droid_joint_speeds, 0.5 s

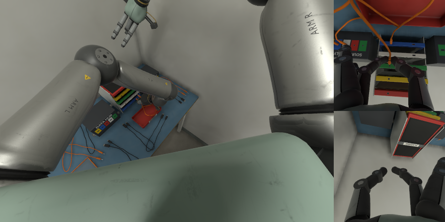R joints 114 9 -114 60 -46 29 11, 746 43 442, 32 46 -83, -83 56 -1, 9, tips 0 -14 145, 23 102 130, 0 13 147, -23 102 129. L joints 90 -16 -137 78 -80 -25 141, 587 64 122, 59 45 -67, -61 79 0, 3, tips 0 12 144, 23 -87 141, 0 -9 146, -23 -84 143. Torso joints 888. Base. Camera 121 -13 756, 47 -9 -88, -19 -98 0

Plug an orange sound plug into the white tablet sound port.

[0.01, 0.00, 0.00, 0.00, 0.00, 0.01, 0.00, 0.92, 0.000, 0.000, 0.000, 0.000, 0.000, 0.000, 0.000, 0.000, 0.000, 0.000, 0.000, 0.000, -0.17, 0.07, 0.04, -0.17, 0.03, -0.16, -0.14, 1.00, 0.000, 0.000, 0.000, 0.000, 0.000, 0.000, 0.000, 0.000, 0.000, 0.000, 0.000, 0.000, -0.004, 0.000, 0.000, 0.000]
